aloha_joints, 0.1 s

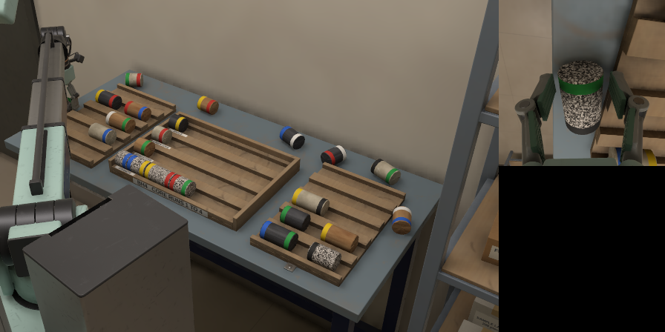R joints 37 89 221 221 0 -89 38, 772 -541 7, 0 0 -100, -96 -27 0, 60. Torso joints 643. Base. Camera -827 426 1082, 52 -61 -60, -76 -65 1
[0.643, 1.546, 0.221, 0.221, -0.001, -1.545, 0.655, 0.62, 0.643, 0.000, 0.000, 0.000]

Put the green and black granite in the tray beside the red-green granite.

[0.643, 1.545, 0.222, 0.222, -0.001, -1.544, 0.655, 0.36, 0.643, 0.000, 0.000, 0.000]
